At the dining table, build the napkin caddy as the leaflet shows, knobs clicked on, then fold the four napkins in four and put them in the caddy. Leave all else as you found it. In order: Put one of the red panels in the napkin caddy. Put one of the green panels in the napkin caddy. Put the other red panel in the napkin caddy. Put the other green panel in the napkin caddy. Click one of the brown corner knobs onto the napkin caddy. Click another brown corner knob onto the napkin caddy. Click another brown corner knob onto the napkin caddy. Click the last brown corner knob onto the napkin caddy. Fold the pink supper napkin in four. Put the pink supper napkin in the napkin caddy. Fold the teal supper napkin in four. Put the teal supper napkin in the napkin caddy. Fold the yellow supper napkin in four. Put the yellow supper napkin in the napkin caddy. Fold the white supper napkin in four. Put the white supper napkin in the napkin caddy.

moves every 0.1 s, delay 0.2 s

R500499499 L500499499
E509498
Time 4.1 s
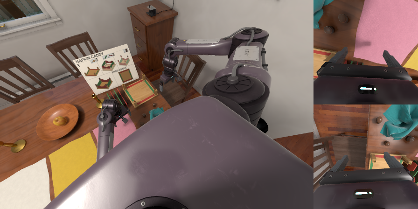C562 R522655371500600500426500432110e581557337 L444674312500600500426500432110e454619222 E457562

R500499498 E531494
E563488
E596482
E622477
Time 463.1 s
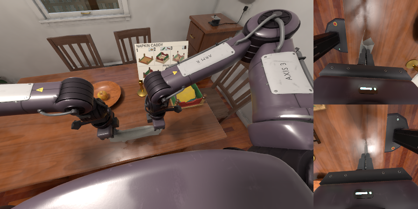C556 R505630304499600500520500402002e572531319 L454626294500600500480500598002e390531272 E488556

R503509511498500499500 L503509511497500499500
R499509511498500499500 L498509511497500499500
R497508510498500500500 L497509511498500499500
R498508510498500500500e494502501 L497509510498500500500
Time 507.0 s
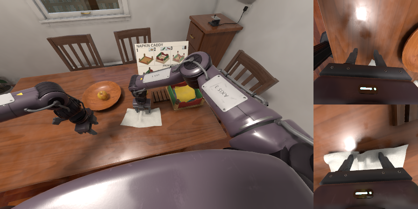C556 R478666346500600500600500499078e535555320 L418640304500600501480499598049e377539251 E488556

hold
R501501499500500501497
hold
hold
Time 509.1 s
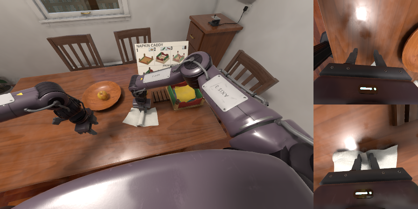C556 R478666346500600500600500499024e536555320 L418640304500600501480499598049e377539251 E488556

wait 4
R501496499
R502494499500500500534
hold
L502499499500499500500
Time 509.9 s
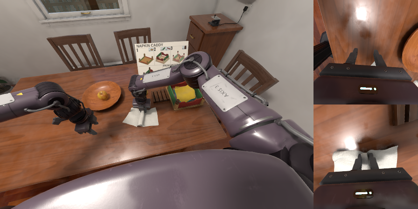C556 R478665346500600500600500499021e536554320 L418640304500600501480499598049e377539251 E488556

hold
R501499499 L501499499
R501499499
hold
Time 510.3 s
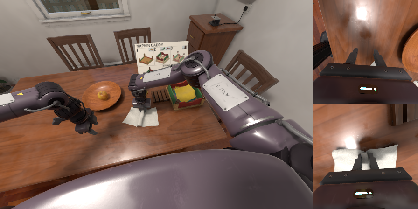C556 R479665346500600500600500499021e536554320 L418640304500600500479500598049e377539251 E488556

hold
hold
hold
hold
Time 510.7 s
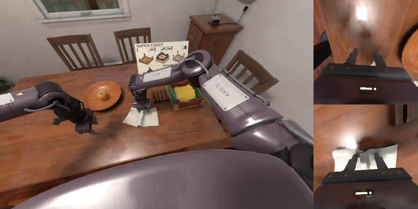C556 R479665346500600500600500499056e536554320 L418640304500600500479500598049e377539251 E488556

R501499497
R501499495
R500499491500501501500
R500499488
R500499486500501500500
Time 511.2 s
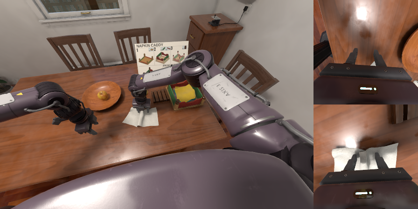C556 R478664344499600500600501498056e537554320 L418640304500600500479500598049e377539250 E488556

R499499485
R499500485500501500500
R500500485500501500500
R500499486500501500500
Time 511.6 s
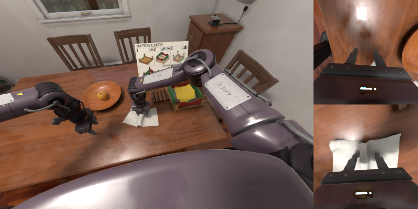C556 R478664338499600500600501497056e538554321 L418640304500600500479500598049e377539251 E488556

R500499487500501500500
R500499490
R501500493
R501501497
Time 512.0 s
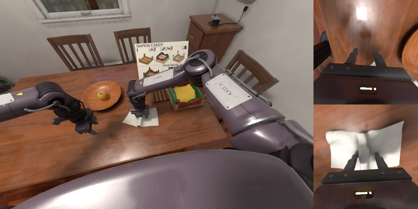C556 R477664333500600500600500496056e539554321 L418640304500600500479500598049e377539251 E488556

R501502499
R501501499
R501500499
R501499499500500500486
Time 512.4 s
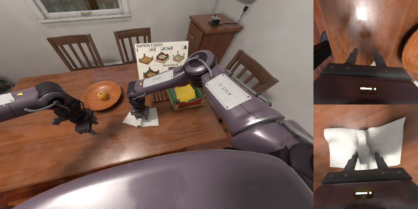C556 R477665332500600500600500496056e539555321 L418640304500600500479500598049e377539251 E488556

hold
hold
hold
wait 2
R501500499500500500488
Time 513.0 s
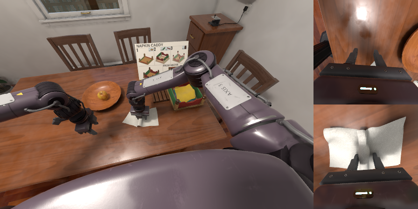C556 R477665332500600500600500496042e539555321 L418640304500600500479500598049e377539251 E488556

hold
hold
hold
R501499500500500500490
hold
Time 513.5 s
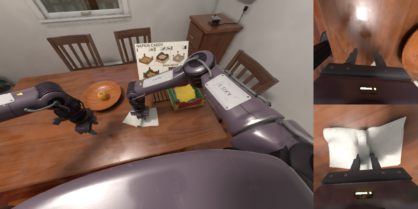C556 R477665332500600500600500496030e539555321 L418640304500600500479500598049e377539251 E488556

R501499499
hold
R501499499500500501493
hold
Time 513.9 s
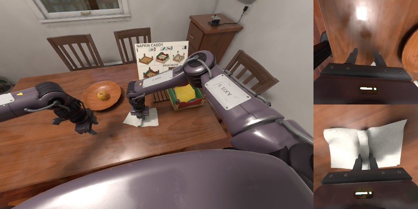C556 R477665332500600500600500496020e538555321 L418640304500600500479500598049e377539251 E488556

hold
hold
R501499499500500500497
hold
R501499499500500500497
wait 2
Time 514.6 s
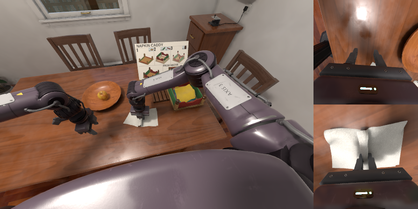C556 R477665332499600500600501496014e539555321 L418640304500600500479500598049e377539251 E488556

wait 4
R501497500
R501495500
R502493499
R502492499
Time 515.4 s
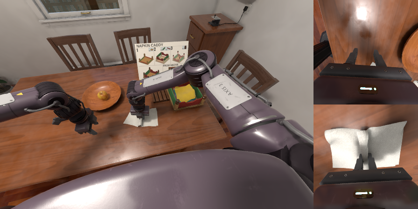C556 R477664332499600500600501496014e539554321 L418640304500600500479500598049e377539251 E488556

R501492499
R500492499
R501492499
R501494499
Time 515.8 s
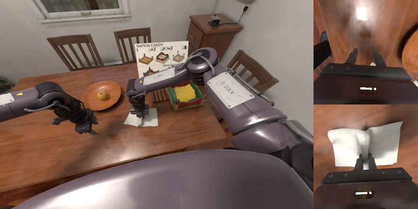C556 R477661332499600500600501496014e540552321 L418640304500600500479500598049e377539251 E488556

R501496499
hold
hold
hold
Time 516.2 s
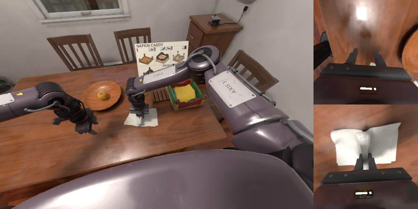C556 R477659332499600500600501496014e540551321 L418640304500600500479500598049e377539251 E488556

R502501499500500500493
R501503499500500500493
R501505500500500500493
R501507500
R501508499
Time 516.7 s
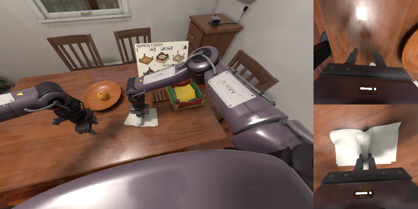C556 R477661332500600499600500496014e540552321 L418640304500600500479500598049e377539251 E488556

R501507499501500500494
R501505499501500500494
R501504499500500500533
hold
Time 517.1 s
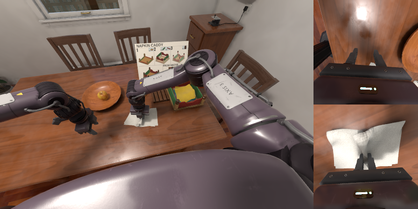C556 R477664332500600500600500496012e539554321 L418640304500600500479500598049e377539251 E488556

hold
hold
hold
hold
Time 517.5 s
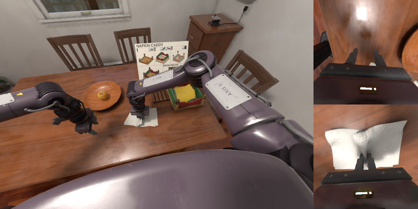C556 R477665332500600500600500496026e539555321 L418640304500600500479500598049e377539251 E488556

hold
hold
hold
R501500503
R501500506
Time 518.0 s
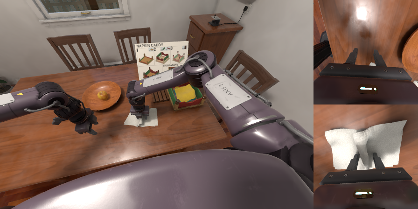C556 R477665332500600500600500496045e539555321 L418640304500600500479500598049e377539251 E488556

R501500506
R501501506
R501501504
hold
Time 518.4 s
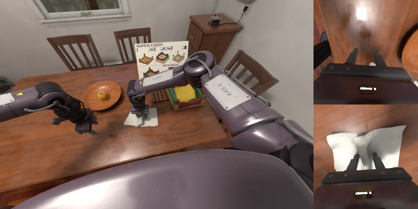C556 R477665335500600500600500496045e538555320 L418640304500600500479500598049e377539251 E488556

hold
hold
R501498499500501500486
hold
hold
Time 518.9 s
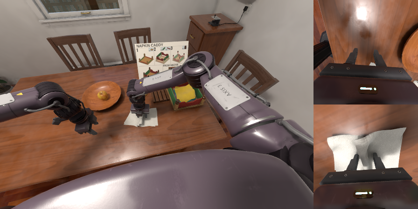C556 R477665336500600500600500495045e538555320 L418640304500600500479500598049e377539251 E488556

hold
hold
hold
R501499500500500501470
hold
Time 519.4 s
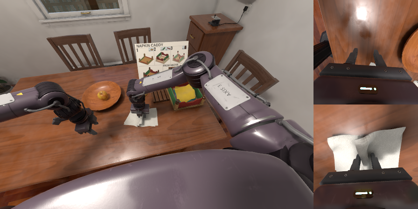C556 R477665336500600500600500495031e538555320 L418640304500600500479500598049e377539251 E488556

hold
hold
hold
hold
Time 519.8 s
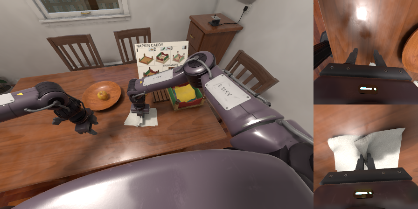C556 R477665336499600499600501495009e539555321 L418640304500600500479500598049e377539251 E488556

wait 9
R501498499
R501497499
R501495499501499500500
R501493499
R501491499500500499500
R501491499
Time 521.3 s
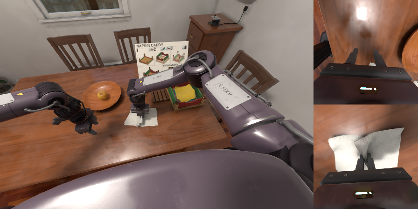C556 R477664336499600500600501496009e539554321 L418640304500600500479500598049e377539251 E488556

R501492499e496493500
R502492499
R501494499
R501496500
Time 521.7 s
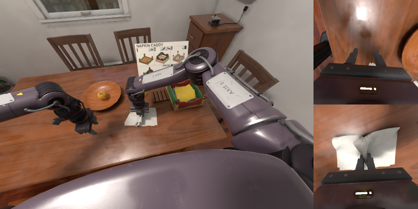C556 R477660336500600500600500496009e539551321 L418640304500600500479500598049e377539251 E488556

hold
hold
hold
R501497499
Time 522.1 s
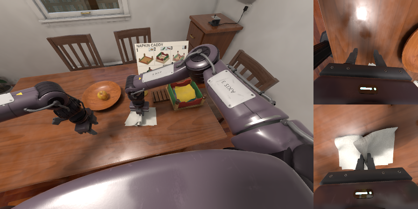C556 R477659336500600500600500496009e539550321 L418640304500600500479500598049e377539251 E488556

R501495499501499500500
R501493499
R501491499500499500500
R501489499
R501488499500499500500
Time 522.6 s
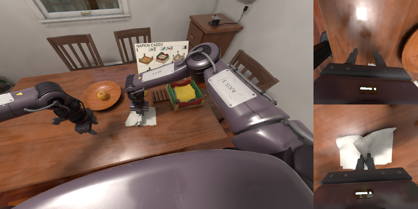C556 R477657336501600501600499497009e539548321 L418640304500600500479500598049e377539251 E488556

R501487499
R501488499500499501500
R501489499
R502489499500499500500
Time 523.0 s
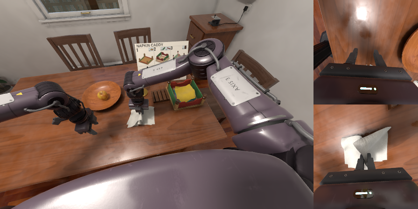C556 R477652336500600501600500498009e541545321 L418640304500600500479500598049e377539251 E488556

R501492499
R500495499
R501497499
hold
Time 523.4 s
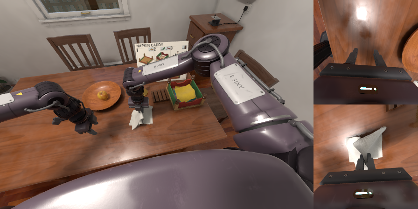C556 R477648336500600501600500499009e541543321 L418640304500600500479500598049e377539251 E488556

hold
hold
hold
hold
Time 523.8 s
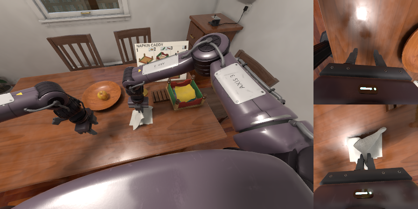C556 R477648336500600501600500499009e542543321 L418640304500600500479500598049e377539251 E488556

hold
hold
R501501499
R501502499
R501505499
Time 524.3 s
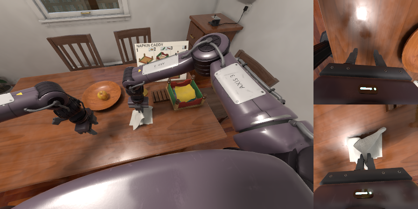C556 R477648336500600501600500499009e541544321 L418640304500600500479500598049e377539251 E488556

R501508499
R501510499
R501510499
R501509500
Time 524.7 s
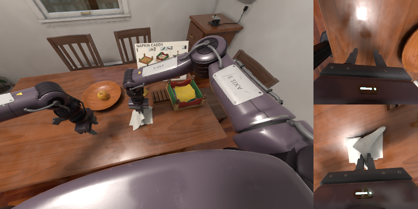C556 R477651336500600501600500499009e541546321 L418640304500600500479500598049e377539251 E488556

R501510500
R502510499
R501508499
R501506499
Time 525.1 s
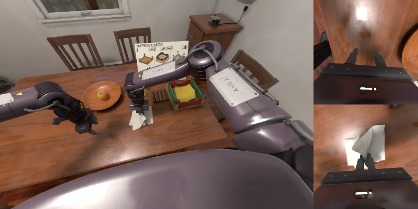C556 R477656336500600500600500499009e540549321 L418640304500600500479500598049e377539251 E488556

R501504499
hold
hold
R501499499
